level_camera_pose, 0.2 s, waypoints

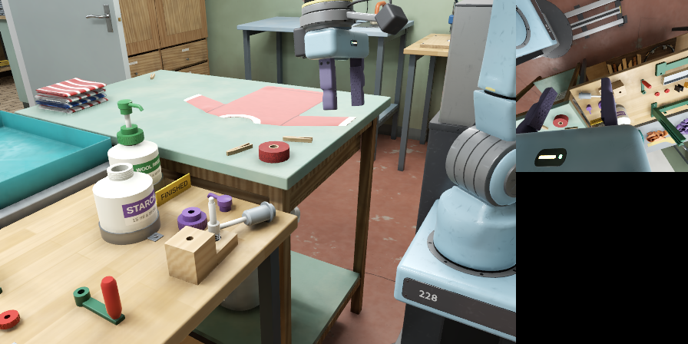R 89 163 554, 4 96 -27, -60 -19 -78, 72. Base. Camera 475, -2 43 90, 100 4 0
R522541389504596473440481422072 B500500500

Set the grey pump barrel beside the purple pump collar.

R522543390505597475443482420049
